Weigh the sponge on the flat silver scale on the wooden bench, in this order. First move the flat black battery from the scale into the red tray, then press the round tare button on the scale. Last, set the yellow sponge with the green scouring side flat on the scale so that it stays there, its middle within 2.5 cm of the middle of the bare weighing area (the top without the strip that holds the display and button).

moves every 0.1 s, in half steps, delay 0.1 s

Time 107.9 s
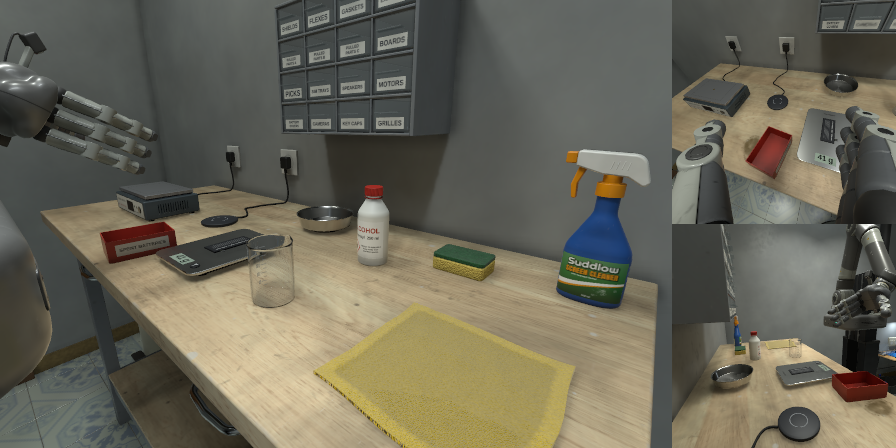C517 R396507406533547582589512457152t500408676i530590678m500590678r470590678e410393306

hold
Ri500503499r500503499
Ri500513494r500513494
Ri500521490r500521490
Ri500528482r500528482
Ri500521485r500521485
Ri500512490r500512490
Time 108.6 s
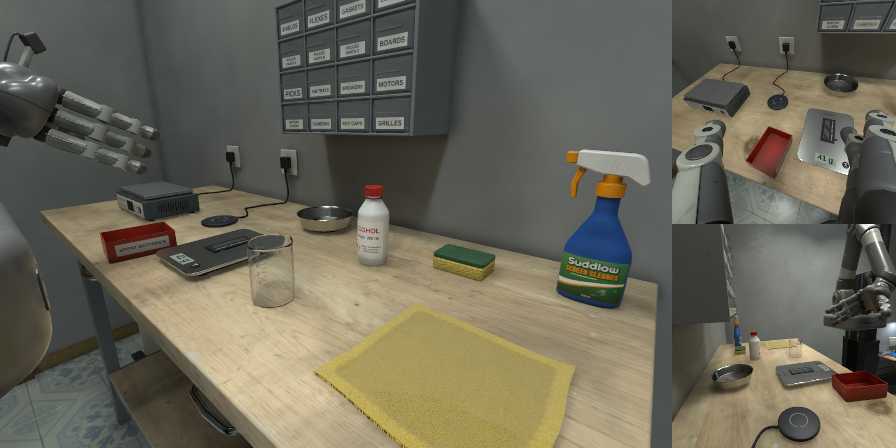C517 R396507406533547582589512457152t500407676i530614666m500590678r470614666e410393306

hold
Ri500508494r500508494
Rt500501500i500507494m500499500r500507494
R507504502501508515500t500509500m500491500
R519512505505522535500t500512500m500488500
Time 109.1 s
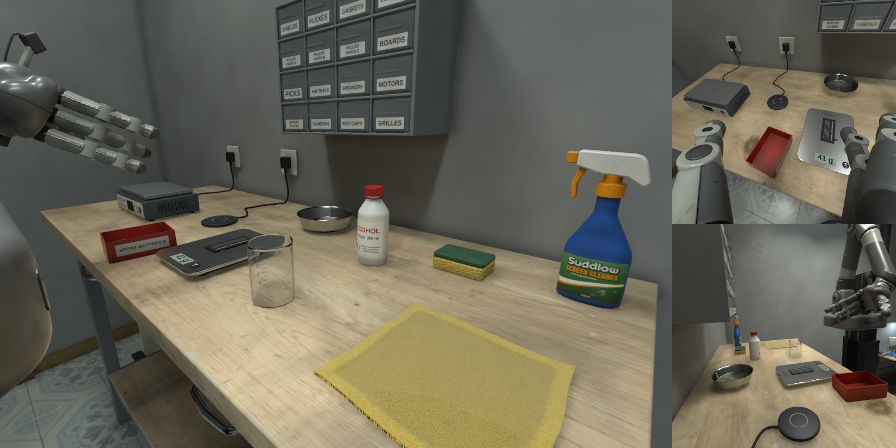C517 R396507406533548581589514456152t500408676i530623659m500589678r470623659e410393306

R527518509506532549500t500511500m500489500
R530522510506538555500t500509499m500490499
R531522509507540557500t500508499m500489499
R531522509509542557500t500507500m500489500
R531522509508544555500t500507500m500488500
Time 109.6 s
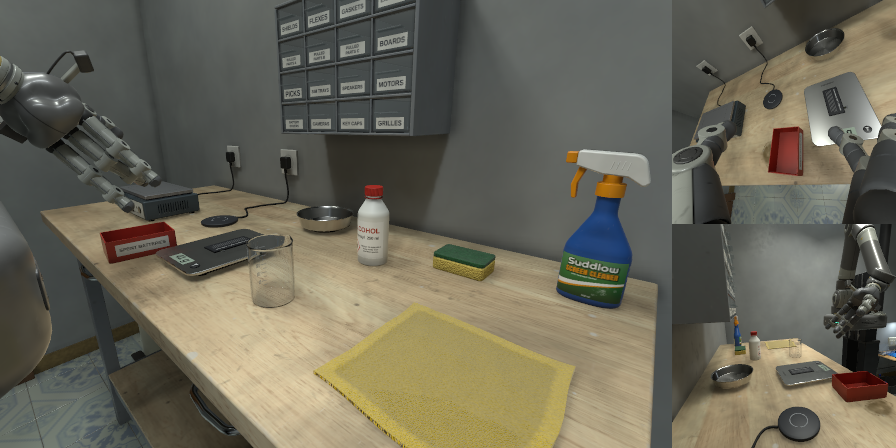C517 R404513408533559574552554434124t500424676i530624657m500570678r470624657e413393307

R531524507508544553500t500507500m500488500
R531524507508546553500t500507500m500488500
R531524509507548551500t500508500m500488500
R530524510506550549500t500508500m500488500
R530526510506552549500t500509500m500488495
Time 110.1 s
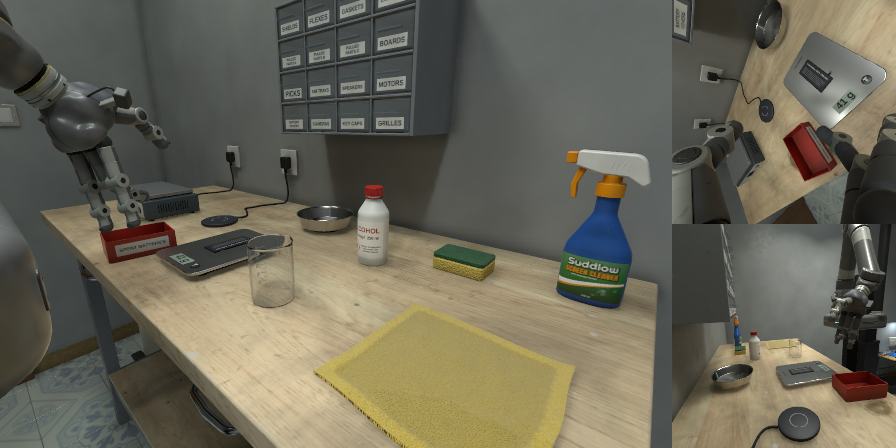C517 R412520410532570564488570430097t500433676i530624657m500553678r470624657e415393310

R529526508505552547500t500509500m500488490
R529526508505554545500t500510500m500493493
R529526508506556543500t500510500m500496493
R530526510505556541500t500510499m500498495
R530526510504558539500t500510495
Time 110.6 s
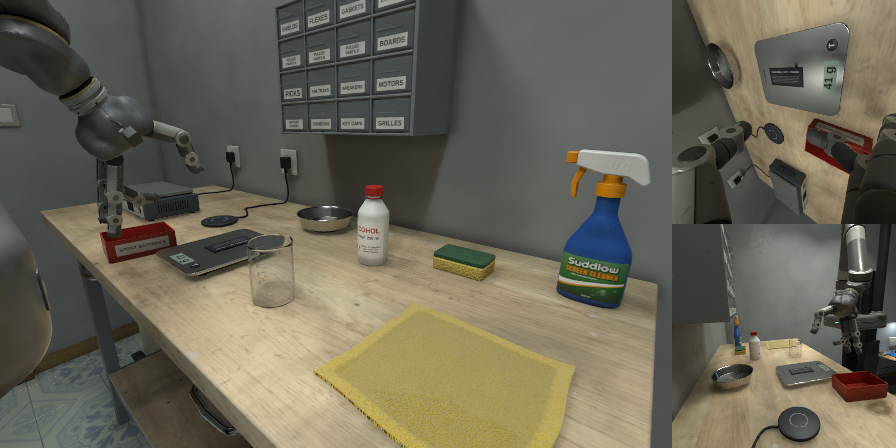C517 R420527412530579553432557453073t500444676i530624657m500540670r470624657e417395316

R529528508504558537500t500511490
R526528507505560535500t500509492m500498499
R524528508504562533500t500508502i500498501m500488497r500498501
R526530507504562533500t500499501i500500499m500501500r500500499
R527530509503562531500t500502495i500501499m500501500r500501499e507516534
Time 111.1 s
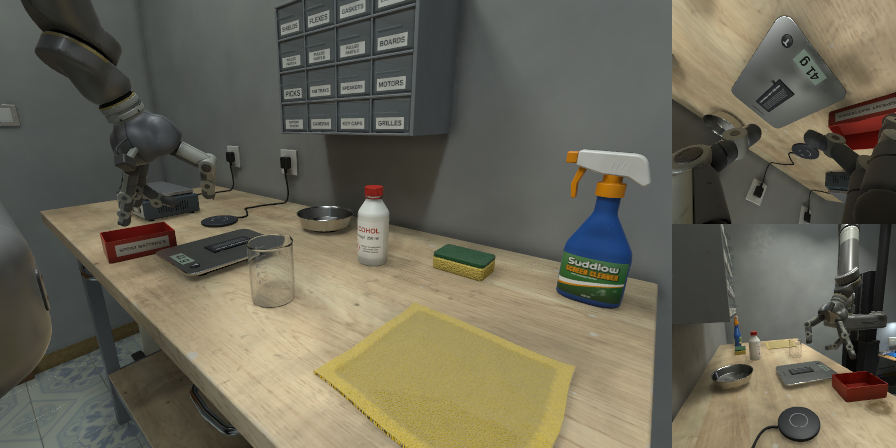C517 R428535415528588539404525512051t500459670i530623658m500533664r470623658e419398325

R524530508503564529500t500506495i500498502m500495498r500498502
R523530508502564527500t500500496i500501499m500503501r500501499
R524536508502554521500t500499497m500503501
R529542508501540515500
R521534505501522508500
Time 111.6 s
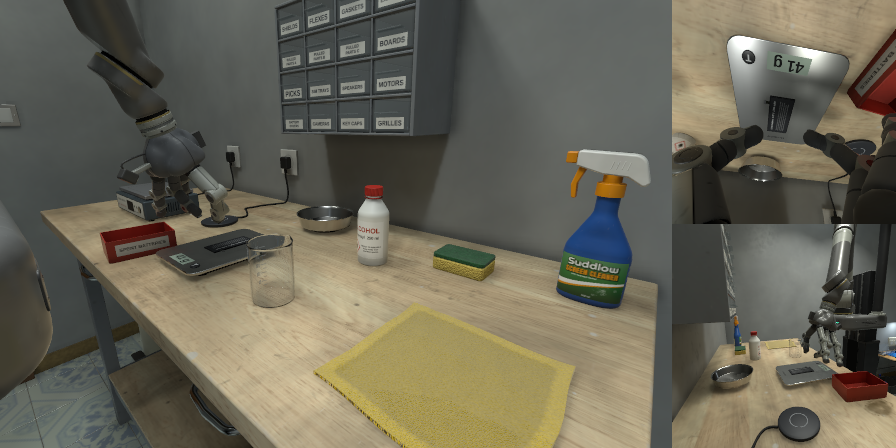C517 R435545417524593526423502563052t500461665i530624657m500536665r470624657e422403335

R509514501500508504500
hold
hold
R500502500
R502516506
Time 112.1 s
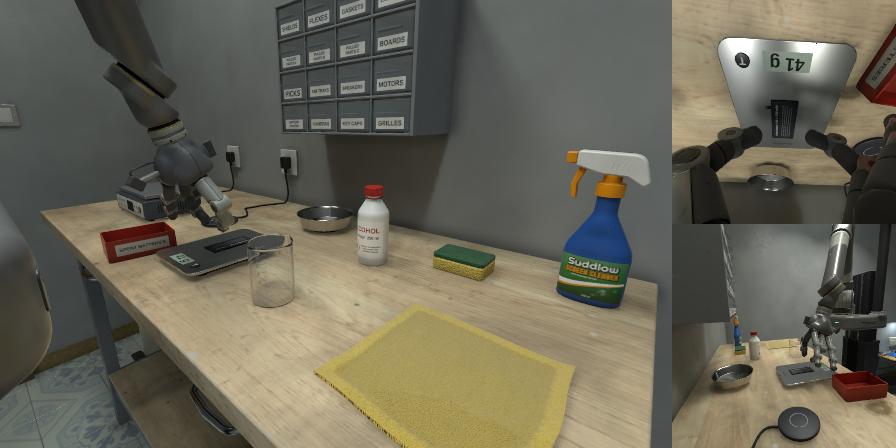C517 R437548417523594525427500569054t500460663i530624657m500538665r470624657e423405339

R505530509
R505542509
R505544509
R504536505
R503524501
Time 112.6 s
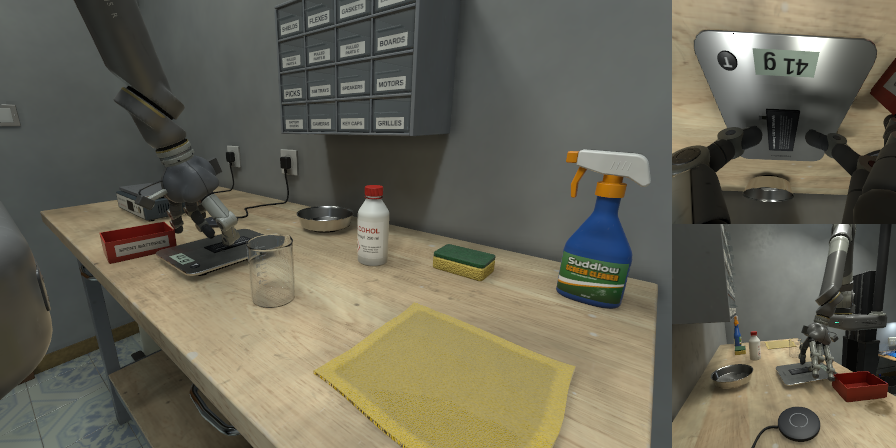C517 R438558419523594524427500568054t500460663i530624657m500538665r470624657e421410346

R499512498
R499506498
hold
hold
R499508498t500508496m500492495
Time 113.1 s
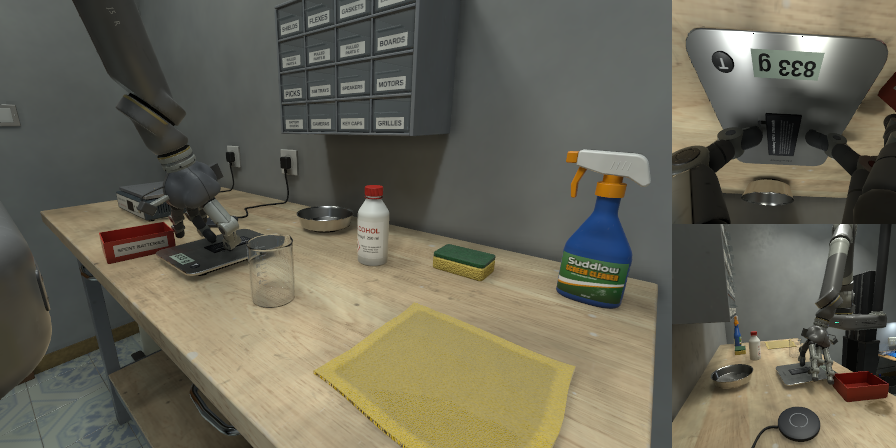C517 R438559419524594524427501568054t500461663i530624657m500538665r470624657e420412348

R500510500t500511496m500488495
R498512501t500511496
R498508501m500492498
Rm500494499
Rt500493503i500500501m500496498r500500501
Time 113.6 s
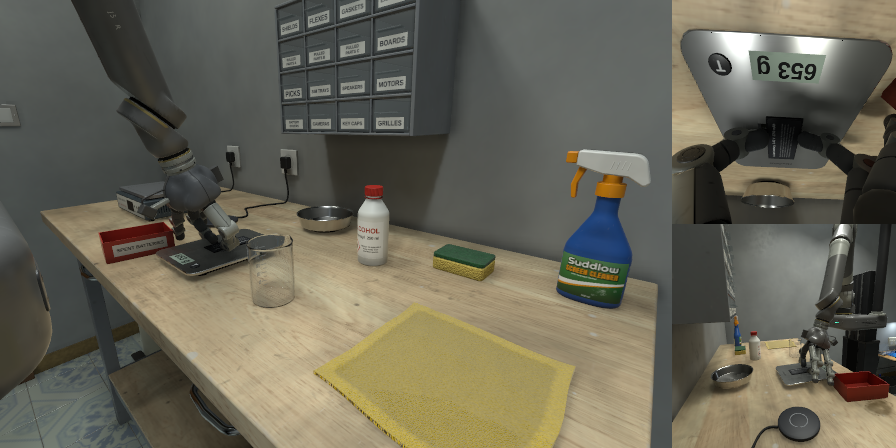C517 R438561419523594525427500568035t500469658i530624657m500527661r470624657e420412349

Rt500498502i500497503m500490496r500497503
Rt500503500i500493506m500485493r500493506
Rt500505500i500493506m500485493r500493506
Rt500507498i500492506m500482493r500492506
R503496497t500509495i500492506r500492506
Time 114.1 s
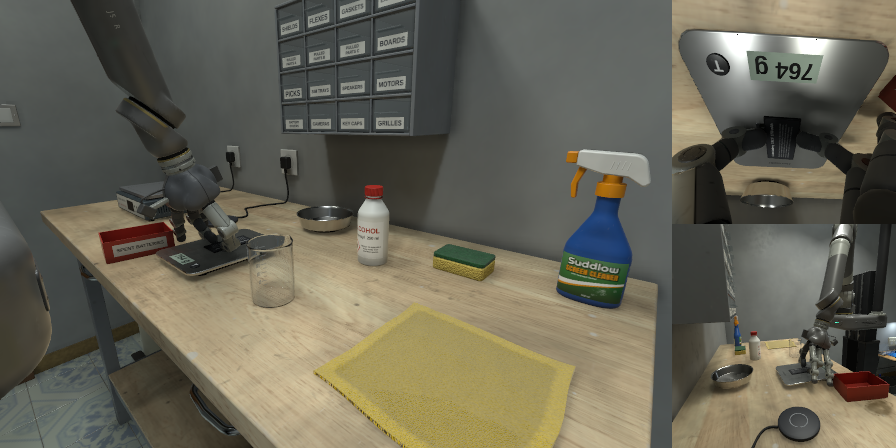C517 R438560420523594525427500568035t500467659i530619662m500525660r470619662e420412349

R501488497i500492506r500492506
R500474500i500492505m500486494r500492505
R496460501t500507496i500492505m500491497r500492505
R489446500t500506496i500492505m500492497r500492505
R485442501i500492505m500492497r500492505
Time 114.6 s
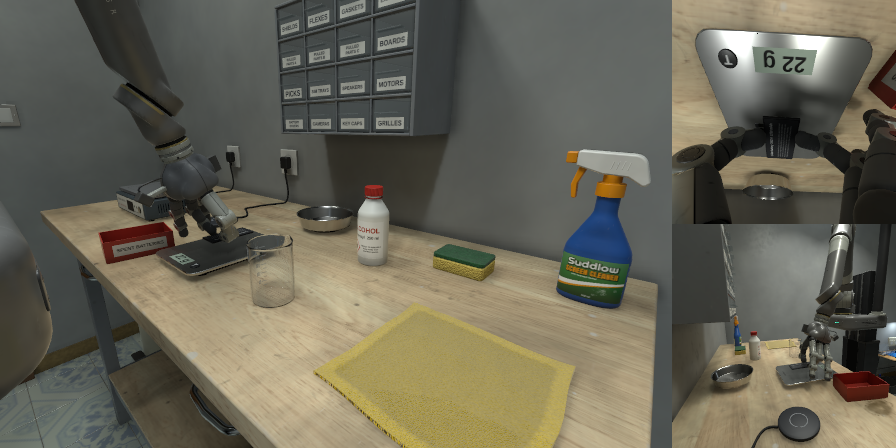C517 R437554420523594525427500568035t500466659i530607670m500524661r470607670e422409345

R490464502i500492505r500492505
R498488501t500506497i500493503m500490496r500493503
Rt500507497m500488495r500496502
Rt500508497i500497501m500486494r500498501
R498498501t500510496i500498501m500484492r500497501
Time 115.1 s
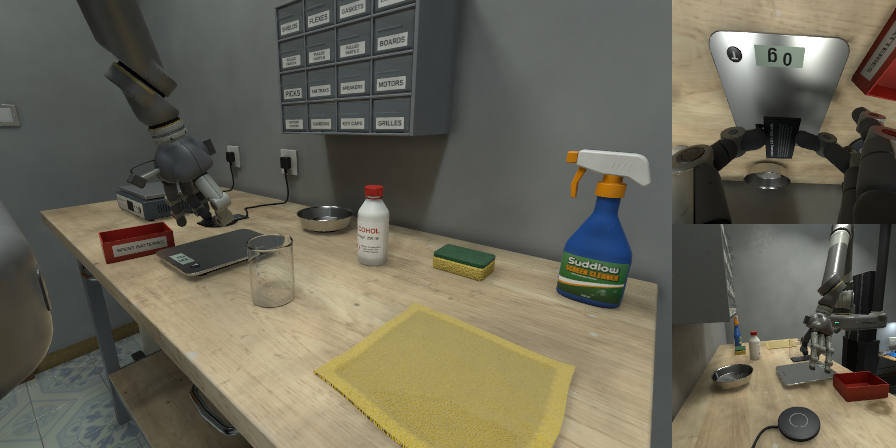C517 R436547420523594525427500568035t500466658i530597675m500525661r470597675e423406340

R490490502499500503500i500498501m500483491r500497501
R478480504494502507500
R462474508486504514500
R445474513480504521500t500511495
R429476517474506527500
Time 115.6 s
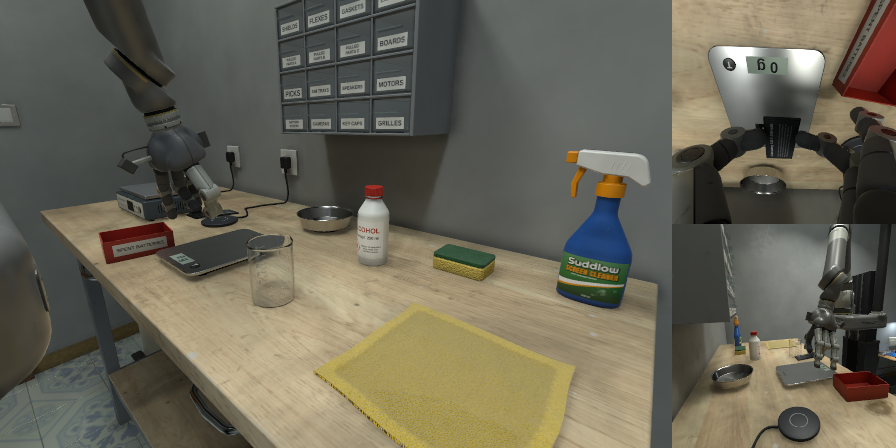C517 R431543421518596520428500569035t500466658i530595676m500524661r470594676e426405340

R417476519471508530500
R414476520472508532500
R413478519470506533500
R415480518470506533500
R415484518472508532500
